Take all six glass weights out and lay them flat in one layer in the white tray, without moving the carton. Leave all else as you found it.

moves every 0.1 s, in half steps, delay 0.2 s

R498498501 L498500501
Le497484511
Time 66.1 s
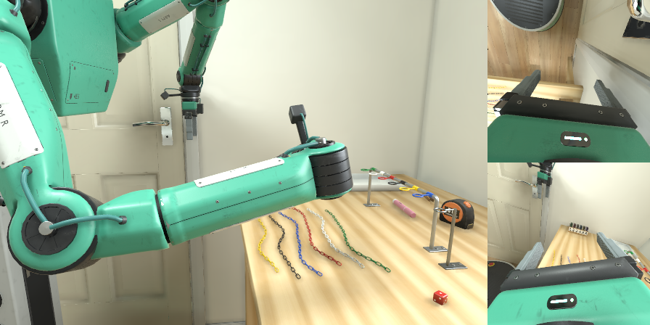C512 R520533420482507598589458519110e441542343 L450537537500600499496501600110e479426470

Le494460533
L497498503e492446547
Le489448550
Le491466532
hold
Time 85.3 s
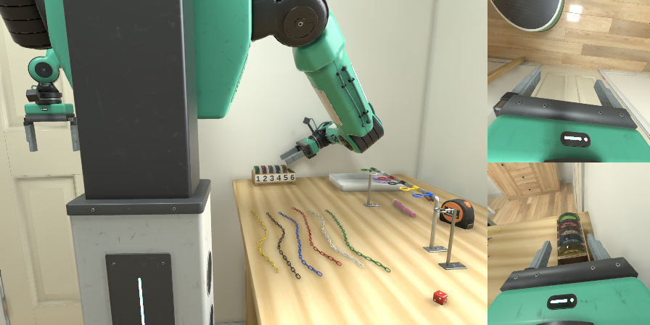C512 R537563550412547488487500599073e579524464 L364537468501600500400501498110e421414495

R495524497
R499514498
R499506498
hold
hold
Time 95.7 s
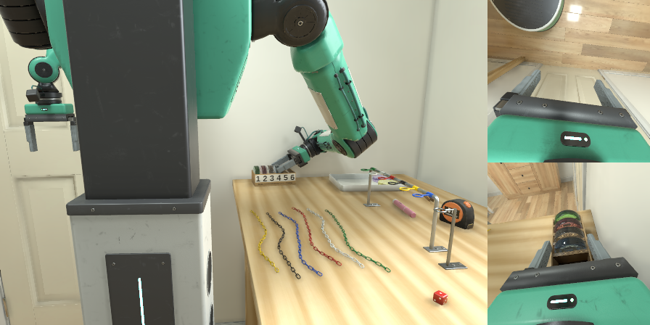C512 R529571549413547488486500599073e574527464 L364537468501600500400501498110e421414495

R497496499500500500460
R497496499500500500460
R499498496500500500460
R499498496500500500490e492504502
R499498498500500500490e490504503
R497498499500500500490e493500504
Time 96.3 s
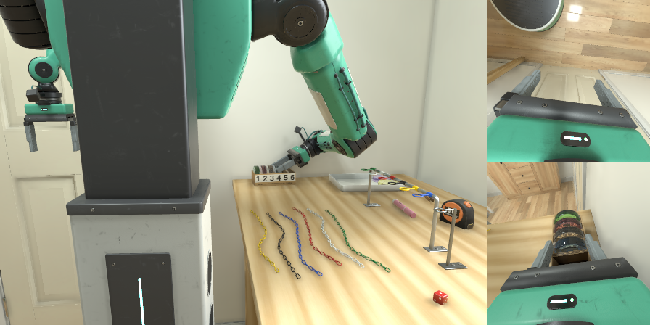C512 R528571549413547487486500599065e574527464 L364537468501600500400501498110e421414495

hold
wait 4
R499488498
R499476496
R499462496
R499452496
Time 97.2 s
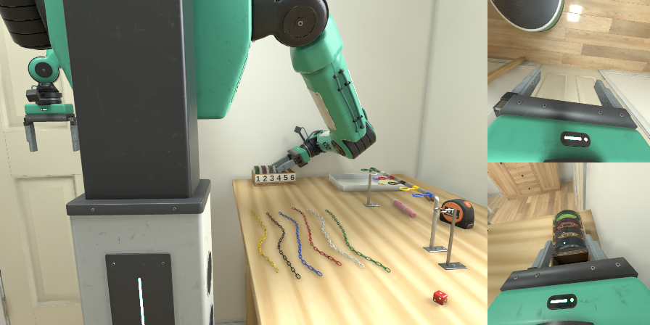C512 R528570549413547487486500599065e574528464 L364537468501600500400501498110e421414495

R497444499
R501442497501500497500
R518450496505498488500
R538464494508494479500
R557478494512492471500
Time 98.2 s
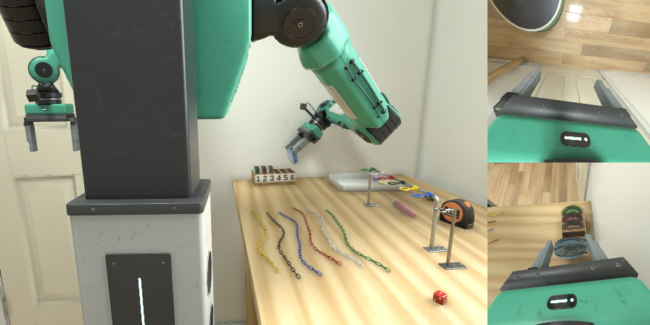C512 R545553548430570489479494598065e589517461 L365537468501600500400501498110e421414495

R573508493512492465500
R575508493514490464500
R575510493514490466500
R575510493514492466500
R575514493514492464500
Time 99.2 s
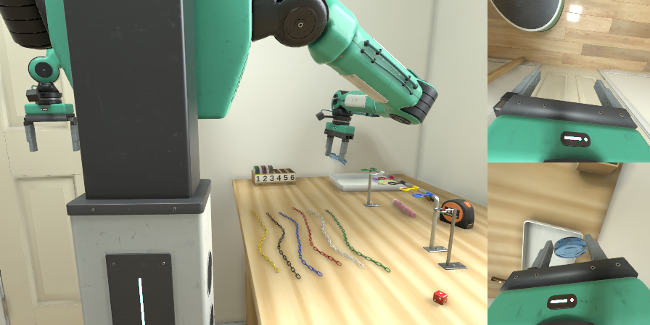C512 R587561545491599504457492590065e605503450 L365537468501600500400501498110e421414495

R565532494514492466500
R557534494514492466500
R541534496512492467500
R522532497512494471500
R508518498507496483500
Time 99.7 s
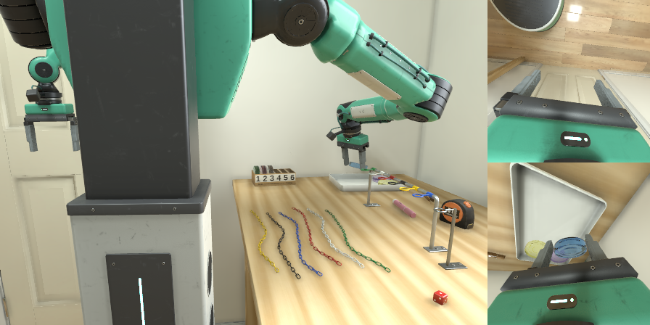C512 R607570544522596517447497585065e609502443 L365537468501600500400501498110e421414495

R499506496502498493500
R499498498501500497500
hold
hold
hold
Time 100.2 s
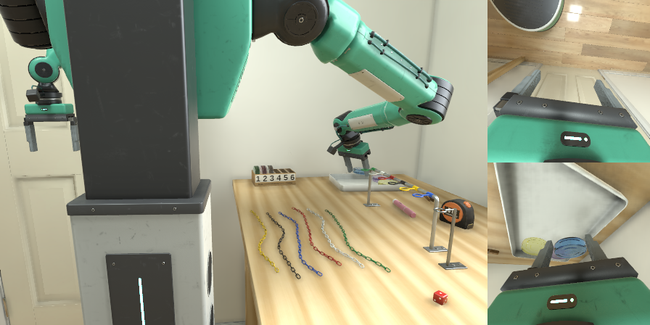C512 R610575544535591523444500583065e608504441 L364537468501600500400501498110e421414495

R499512498
R504528499
R507530502
R508522504
R506512505
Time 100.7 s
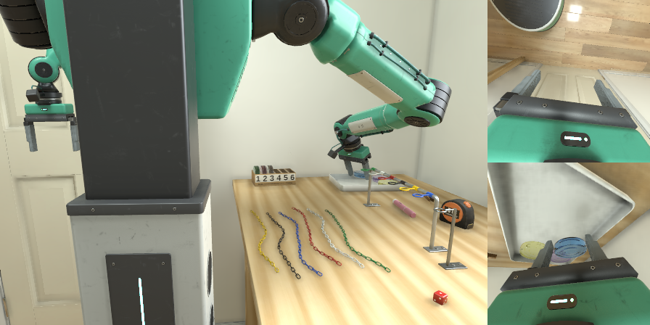C512 R611579544535591523444500583065e608505442 L364537468501600500400501498110e421414495

R503506501
R500502500
R499500498500500500510
R499498498500500500504
hold
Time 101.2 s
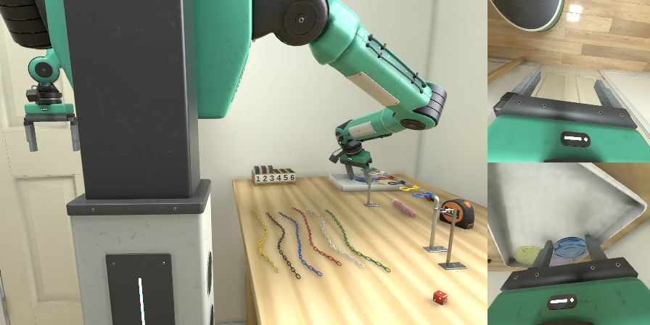C512 R612583545535591523444500583067e606507443 L364537468501600500400501498110e421414495

hold
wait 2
R495488497
R494478495
R491462492
R484450490501502502504
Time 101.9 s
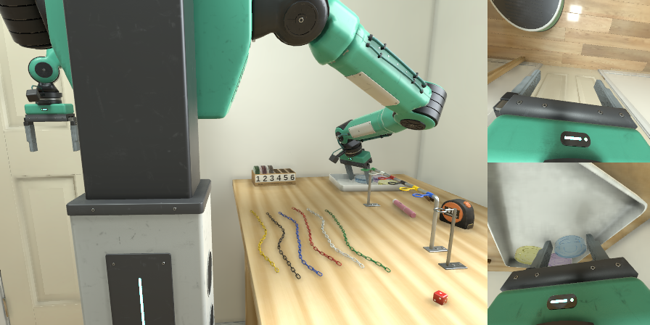C512 R612582545535591523444500583069e606507443 L365537468501600500400501498110e421414495

R475446493497504509500
R463448497492506521500
R446454501488506529500
R430460503486508534500
R419468503486508536500e478518530
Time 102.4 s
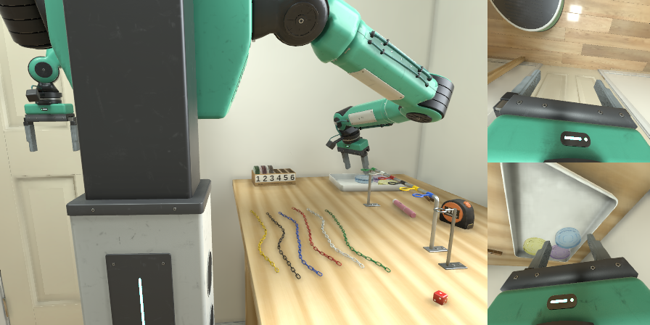C512 R607570544528594520446498584073e609502442 L364537468501600500400501498110e421414495

R416472501486508536500
R416478501486508536500
R417480503486510536500
R416484501486510536500
R416484501488508533500
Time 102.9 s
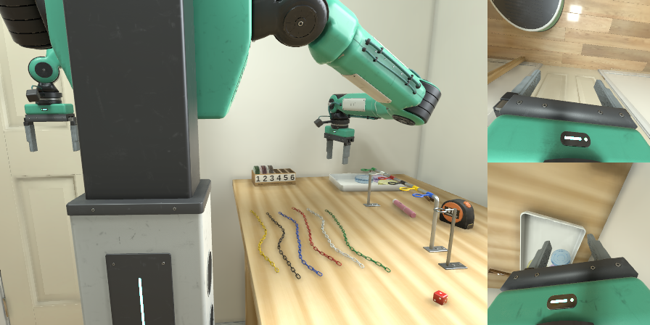C512 R586562545496600506455493589073e604505449 L364537468501600500400501498110e421414495

R417484503488508533500
R415488502486508536500
R416490501486510536500
R417492503488510535500e460534521
R419494503488508535500e458536520
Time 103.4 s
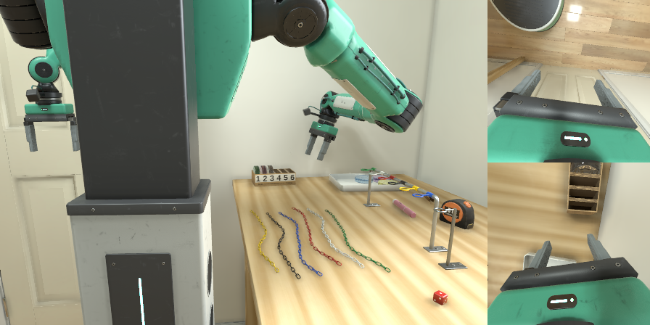C512 R563559546464593495465491593073e597510456 L364537468501600500400501498110e421414495

R416496501486508536500
R417498503486508536500
R419502503488508535500
R423504501488510533500
R429510502488510533500
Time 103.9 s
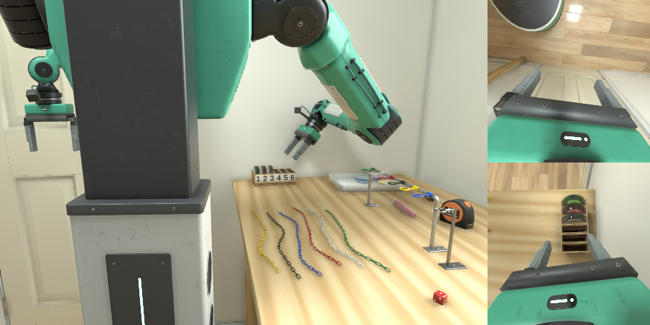C512 R540558547434575489476494597073e587519461 L364537468501600500400501498110e421414495

R446514501489508533500
R465516501490506528500
R483512499493504517500
R493504498498502507500
hold
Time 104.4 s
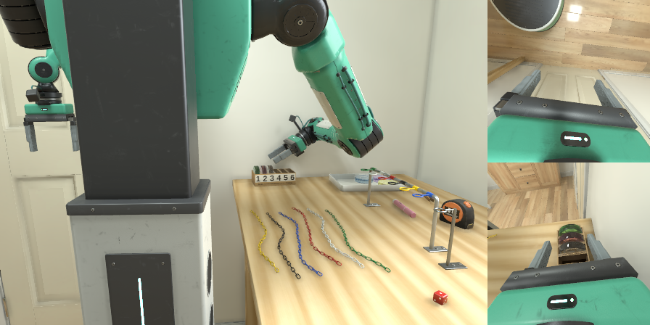C512 R524562548414550488485499599073e576527462 L364537468501600500400501498110e421414495

hold
R499498498
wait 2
R491516497
R484534497
R489536497
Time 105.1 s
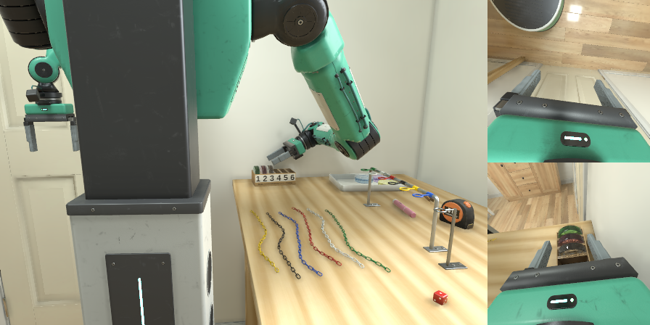C512 R524562548412547488486500599073e575528462 L364537468501600500400501498110e421414495

R496524499
R499514498
R499506496
R499502496
hold
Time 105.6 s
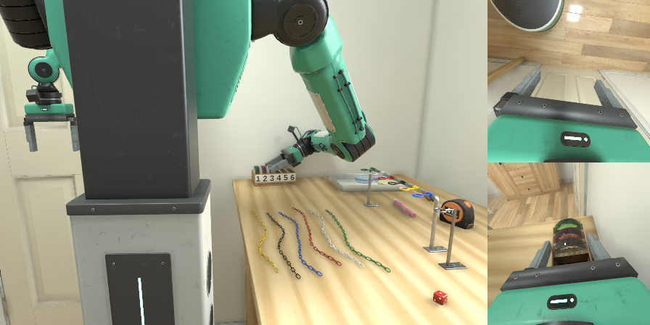C512 R522570548412547488486500599073e573530463 L364537468501600500400501498110e421414495

R497498499500500500460
R497498499500500500460
R499498498500500500460
R499498498500500500490
R499498498500500500490
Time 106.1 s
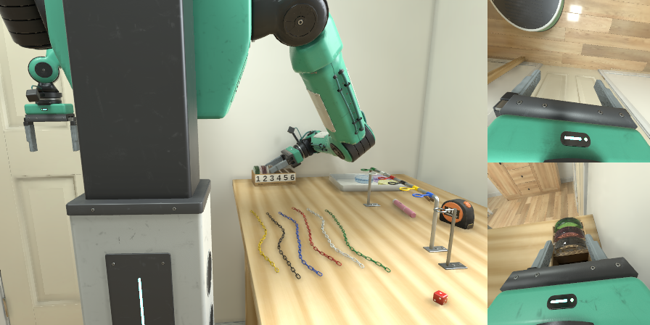C512 R522571548412547488486500599066e572530463 L364537468501600500400501498110e421414495

R499498498500500500490
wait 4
R497488499
R497476499
R499462498e504498499
R499452496e506496498
R499444496e509492501
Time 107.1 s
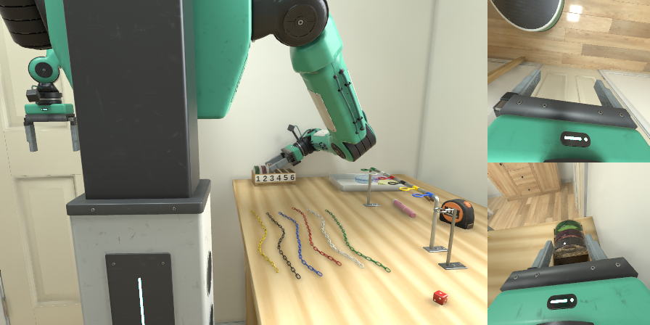C512 R522568548412547488486500599066e573529463 L364537469501600500400501498110e421414495

R503442497499500498500
R519450494501500489500
R539464490503500478500
R560478483505502469500
R573488479504502465500
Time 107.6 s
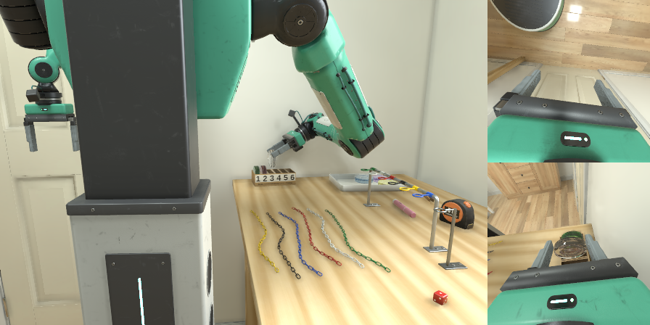C512 R525555547416552488486500599066e578527461 L364537468501600500400501498110e421414495

R577494480503500463500
R578498481505500463500
R577504480505502463500
R577506478503502463500e534474481
R577506478503500463500
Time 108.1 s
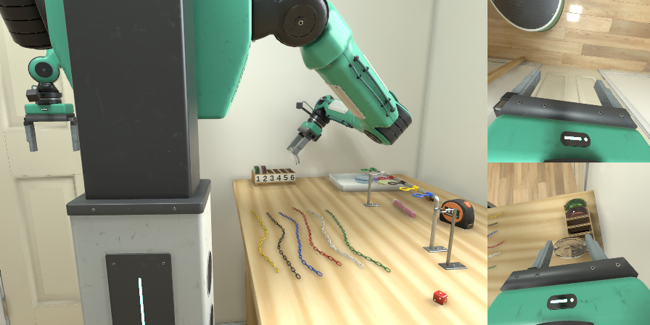C512 R545553543438578492488501599065e592517456 L365537468501600500400501498110e421414495

R577508480505500463500
R578510481505502463500
R577512480503502463500
R577514480503500463500
R576516480505500463500
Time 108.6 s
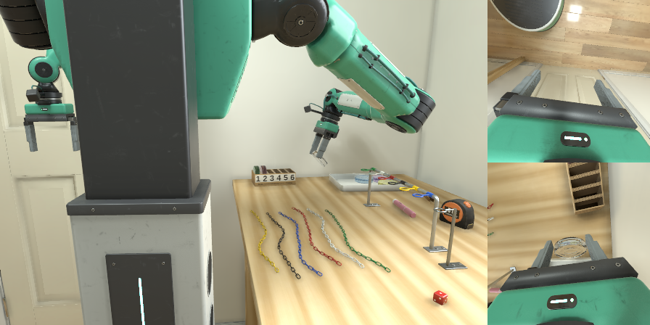C512 R567557537469595496489501599065e602509449 L365537468501600500400501498110e421414495

R576518480504502461500
R577520480504502461500
R576522482505502463500
R574526481505500463500e507496483
R570532482505500463500
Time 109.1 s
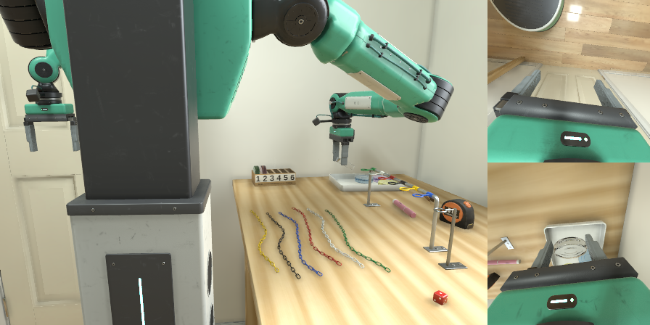C512 R589563532504600500490501600065e609502443 L364537468501600500400501498110e421414495

R560536485503502463500
R543534489504502465500
R523530493503500470500
R507518496503500482500
R499506498502500493500
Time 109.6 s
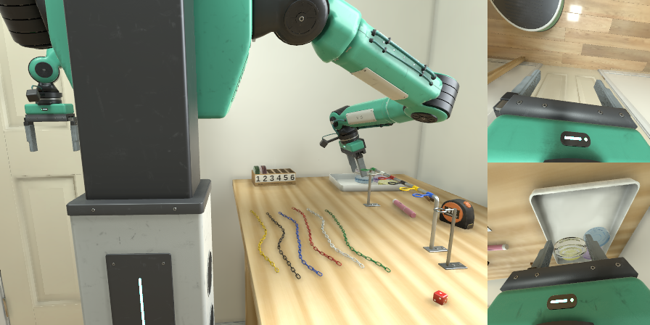C512 R606573529537593503491500600065e610502439 L365537468501600500400501498110e421414495

hold
R499498496
hold
R497496499499502498500
hold
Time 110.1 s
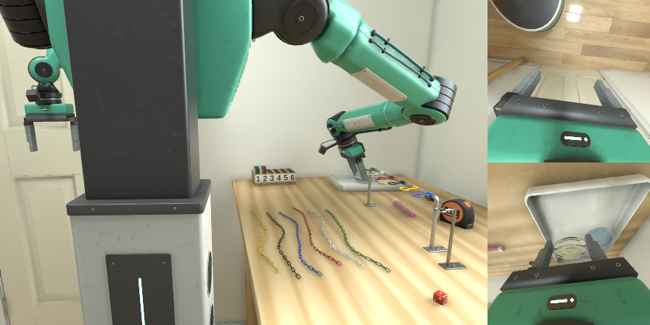C512 R607575529542591504491500600065e609504439 L365537468501600500400501498110e421414495

hold
R501510497
R506524498
R508528499
R508522499
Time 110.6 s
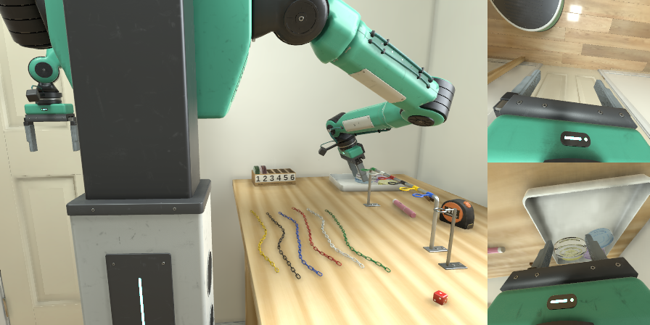C512 R607577529542591503492501600065e609504440 L364537468501600500400501498110e421414495

R508514498
R504506499
R502502499
R499500498502500499510
R499498498502500499505
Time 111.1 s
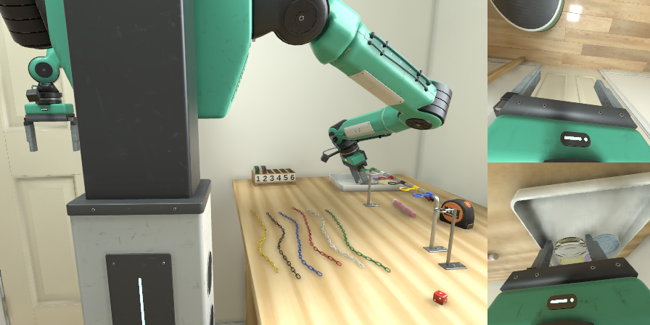C512 R609582529542591503492500600065e607506440 L365537468501600500400501498110e421414495

R499496498
hold
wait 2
R495488497
R493478498
R491462497
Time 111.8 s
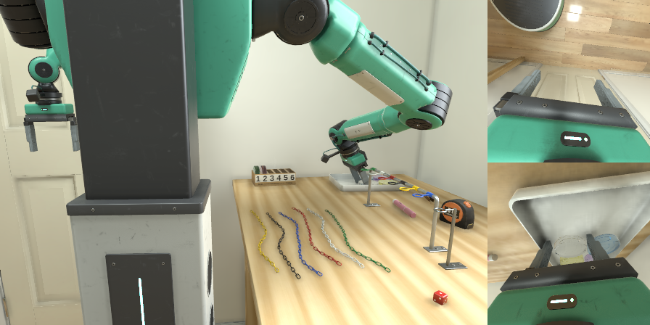C512 R609583529542590504492500600070e607506440 L365537468501600500400501498110e421414495

R482450497499500503503
R473446500497500511500
R461448504497500522500
R442454508497500530500
R425462513497498537500e490510516
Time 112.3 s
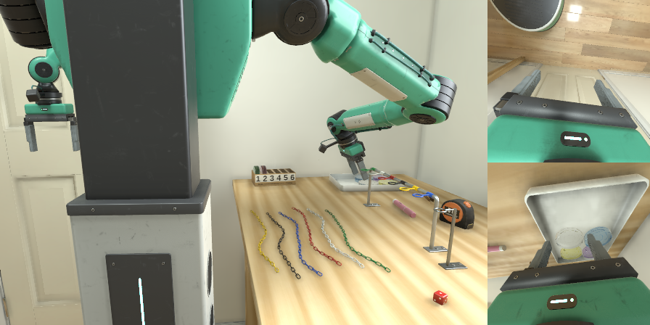C512 R605573529539592503492500600073e610503440 L364537468501600500400501498110e421414495

R416468514496498539500e483520520
R414474515495498537500
R414478515497500537500
R412482515497500537500
R415482517495498537500
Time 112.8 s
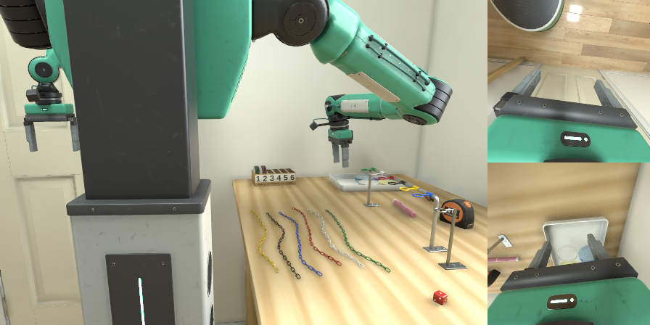C512 R586563533507600500490501600073e607504443 L364537468501600500400501498110e421414495

R414484515495498537500
R414488515497498537500
R414490515497498537500
R414490515496500539500e460536525
R415490517495500537500e455538525
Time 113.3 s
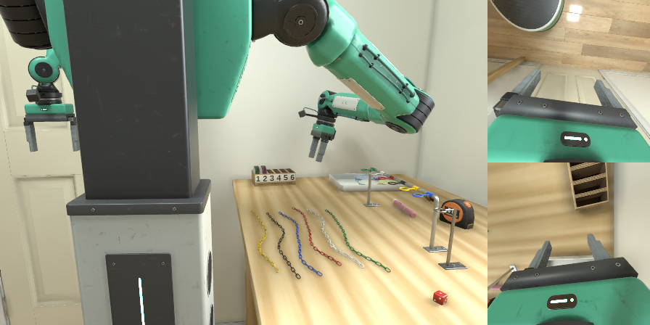C512 R562559538472596496489501599073e601510450 L364537468501600500400501498110e421414495

R414494515497498537500
R414496515497498537500
R416500514497500537500
R417502516497500537500
R419506515497498537500
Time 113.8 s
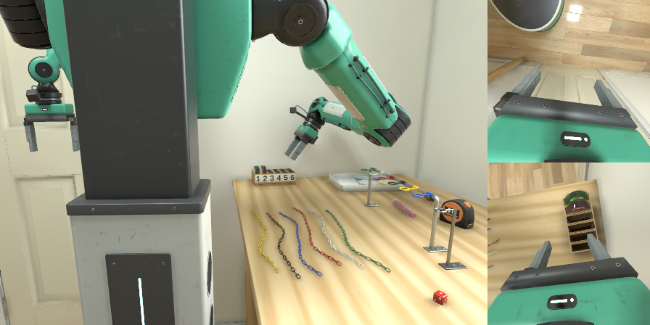C512 R539558542440580491488501599073e590520456 L364537468501600500400501498110e421414495

R426508513497498537500
R444514509496500535500
R462518506496500528500
R481512500499500517500
R493504498501500508500
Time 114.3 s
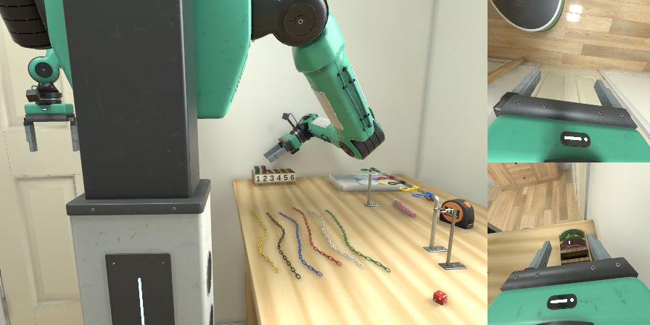C512 R519561547417554488486500599073e577528460 L364537468501600500400501498110e421414495

R499500498
hold
hold
R493516498
R487534498
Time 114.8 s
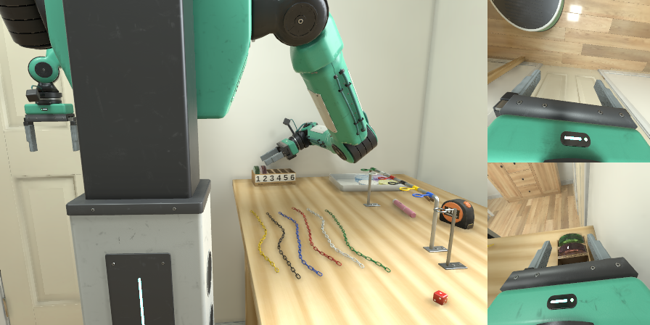C512 R517563547412547488486500599073e573530461 L364537468501600500400501498110e421414495

R487534498
R495524497e483508505
R499514498
R499508498
hold
